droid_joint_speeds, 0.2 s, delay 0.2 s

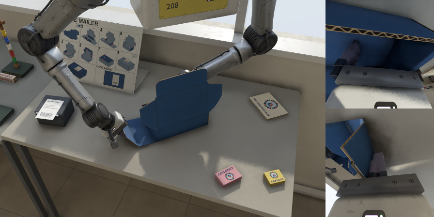R joints -42 39 -28 97 64 -35 -11, 0 -235 807, -7 57 -82, 9 -81 -57, 0. L joints -15 21 -82 94 -12 -79 92, -37 60 801, -2 12 -99, -11 99 12, 93. Torso joints 594. Base. Camera 896 -341 1778, -70 21 -69, 30 95 -2

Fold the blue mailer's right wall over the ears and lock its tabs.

[-0.25, -0.17, 0.22, 0.39, -1.20, -0.19, 0.91, 0.95, 0.00, -0.01, 0.00, -0.03, 0.00, 0.02, 0.00, 0.00, 0.000, 0.000, 0.000, 0.00]
